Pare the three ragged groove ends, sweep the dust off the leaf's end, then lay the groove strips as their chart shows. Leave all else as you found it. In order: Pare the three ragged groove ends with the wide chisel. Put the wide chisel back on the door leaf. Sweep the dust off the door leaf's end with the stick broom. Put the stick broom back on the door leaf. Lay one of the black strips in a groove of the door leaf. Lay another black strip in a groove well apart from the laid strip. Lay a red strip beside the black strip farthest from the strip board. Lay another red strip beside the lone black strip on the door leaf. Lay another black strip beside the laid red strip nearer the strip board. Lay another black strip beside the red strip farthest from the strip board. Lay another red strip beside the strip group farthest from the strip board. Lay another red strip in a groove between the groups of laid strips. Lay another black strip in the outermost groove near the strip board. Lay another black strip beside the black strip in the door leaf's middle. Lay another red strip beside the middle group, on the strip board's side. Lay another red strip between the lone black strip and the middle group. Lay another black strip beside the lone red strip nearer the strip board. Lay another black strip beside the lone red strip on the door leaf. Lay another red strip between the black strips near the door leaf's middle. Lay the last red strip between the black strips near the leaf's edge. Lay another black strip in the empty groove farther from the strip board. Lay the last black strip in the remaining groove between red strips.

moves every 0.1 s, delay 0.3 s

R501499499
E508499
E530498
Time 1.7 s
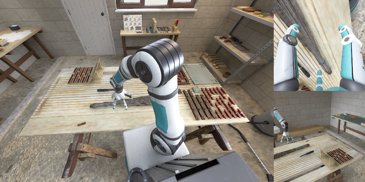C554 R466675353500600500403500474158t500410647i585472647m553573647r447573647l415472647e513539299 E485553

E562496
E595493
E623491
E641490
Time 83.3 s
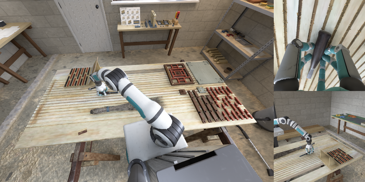C557 R409712385500600500553500585032t500466645i524504642m510513638r498522641l472488644e474594328 E485556

Rt500489501i515488503m512517505r482513503l487496502
Rt500495500i507493501m508512502r491506501l494498501
Rt500499500m505507501
Rt500502500i500499500r499500500
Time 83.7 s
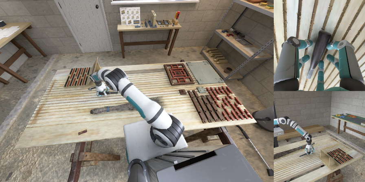C557 R409713385500600500553500585064t500454646i541492645m521528644r481534645l459487645e474594328 E485556

hold
hold
hold
R501497499
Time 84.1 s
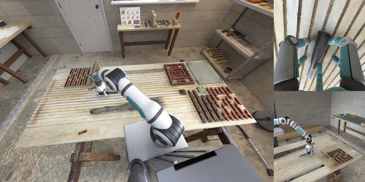C557 R409713385500600500553500585083t500450646i547485646m529540646r472540646l453485646e474594328 E485556

R501494499
R501487499
R501479500
R502470501500499500500
R504465503t500498500i502499500m501502500r498502500l498499500
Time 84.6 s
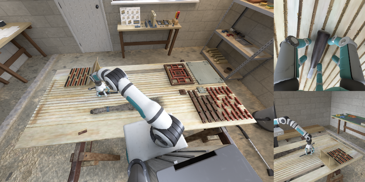C557 R409712385500600500553500585083t500451646i547485646m529540646r471540646l453485646e474593328 E485556

R510467512500498500500t500494500i505498500m503505500r496505500l494498500
R518474523500497500500t500491500i508497500m505507500r494507500l491497500
R525482534500495500500t500490500i510497500m506509500r494509500l490497500
R529488540500494500500t500489500i511496500m507509500r493509500l489497500
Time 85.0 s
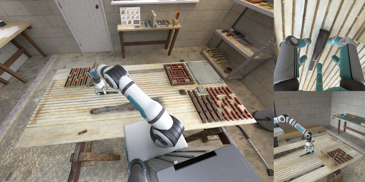C557 R409702386500600500552500585083t500451646i547485646m529540646r471540646l453485646e476586327 E485556

R531490543500493500500t500489500i511496500m507509500r493509500l489497500
R531489543500493500500t500489500i511496500m507509500r493509500l489496500
R532489543500494500500
R532490543500494500500i504499500
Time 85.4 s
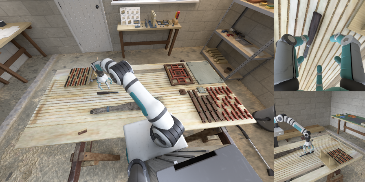C557 R419692400500600500546500589107t500438646i558481646m536549646r464550646l442481647e482585332 E485556

R530490541501493500500
R527491537501494500500
R521493528500496500500
R514496517500497500500
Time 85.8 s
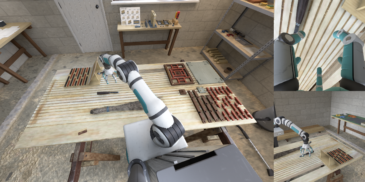C557 R433688419500600499537501593128t500428646i568478647m542558646r458558646l432478647e489591340 E485556

R507497507
hold
R501499499
hold
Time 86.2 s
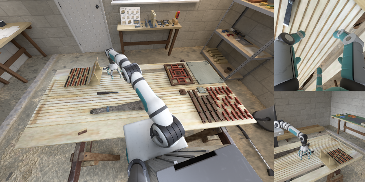C557 R441685431499600499530501595129t500428646i568478647m542558646r457558646l431477647e493600346 E485556

hold
B496502499
B488506497
B479510495
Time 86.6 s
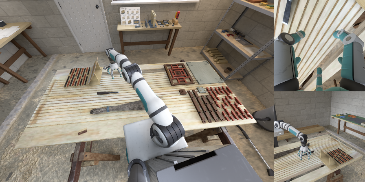C557 R442685432500600500530500595129t500428646i568478647m542558646r457558646l431477647e493600346 E485556

B470514493
B463518491
B456521489
B451524488
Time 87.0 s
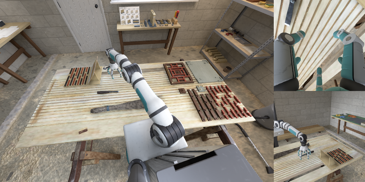C557 R442685431500600500530500595129t500428646i568478647m542558646r457558646l431477647e493600345 E485556

B446527487
B442529486
B439530485
B438530484
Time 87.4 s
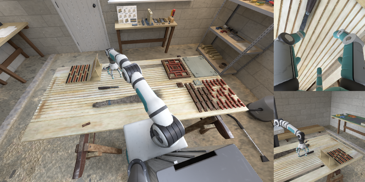C557 R442685431500600500530500595129t500428646i568478647m542558646r457558646l431477647e493600345 E485556

B439530484
B440530485
B442529486
B445527487
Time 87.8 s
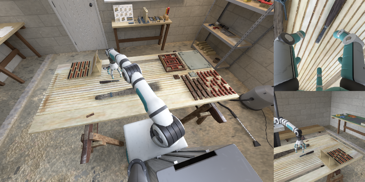C557 R442685432500600500530500595129t500428646i568478647m542558646r457558646l431477647e493600346 E485556

B450524488
B456521489
B463518490
B470514492
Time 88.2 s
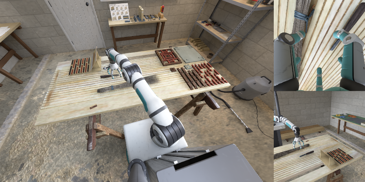C557 R442685432500600500530500595129t500428646i568478647m542558646r457558646l431477647e493601346 E485556

B478510495
B487507497
hold
hold
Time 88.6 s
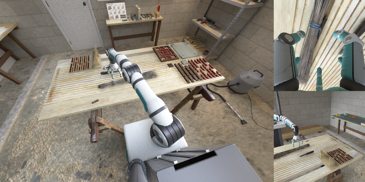C557 R442685433500600500530500595129t500428646i568478647m542558646r457558646l431477647e493601347 E485556

hold
hold
hold
hold
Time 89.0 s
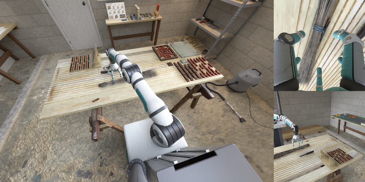C557 R442685432500600500530500595129t500428646i568478647m542558646r457558646l431477647e493601346 E485556

hold
R502500499
R505506500
R508515500
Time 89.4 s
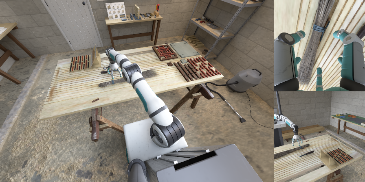C557 R442685432500600500530500595129t500428646i568478647m542558646r457558646l431477647e493600346 E485556

R512526501
R515533502
R515536502
R511534501
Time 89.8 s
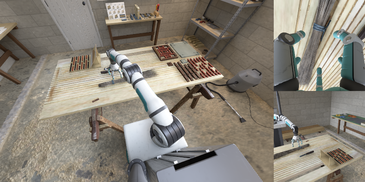C557 R443689432500600500530500595129t500428646i568478647m542558646r457558646l431477647e493601346 E485556

R506528500
R503522499
R501513499
R501506499
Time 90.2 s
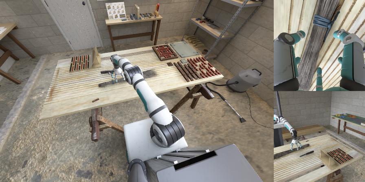C557 R448704433500600499530501595129t500428646i568478647m543558646r457558646l431477647e495608348 E485556

hold
Rl501501500
R501499499500499500500t500505500i498501500m498498500r502498500l500501500
Rt500509500i495502500m496495500r504495500
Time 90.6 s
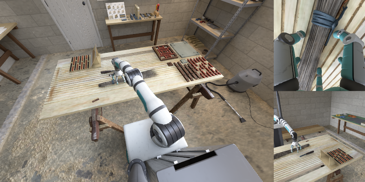C557 R449711433500600500530500595129t500428646i568478647m543558646r457558646l431477646e495613349 E485556

Rt500511500i492503500m495493500r505493500
Rt500509500i490503500m494492500r506491500
Ri490503500m493491500r507491500
Rt500503500i489503500m493491500r507491500
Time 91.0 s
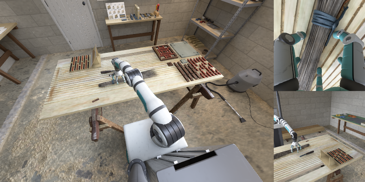C557 R449711433500600500529500596122t500432646i566479647m541556646r459556646l431477646e495613349 E485556

Rt500491500i489503500m493490500r507490500
Ri489504500m493491500r506490500
Ri488503500m493490500r506490500
Ri488503500m493491500r506490500
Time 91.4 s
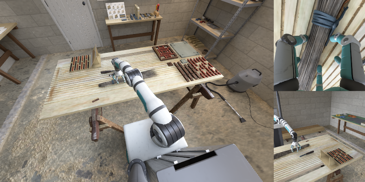C557 R449711433500600500529500596100t500440646i555482647m533546646r467547646l431477646e495613349 E485556

Ri488503500m493491500r506490500
Rt500505500i494501500m501500500r502495500l502502501
Rt500516500i487503495m494491496r506490496l518507501
Rt500527497i475506488m486480489r514479489l535513498
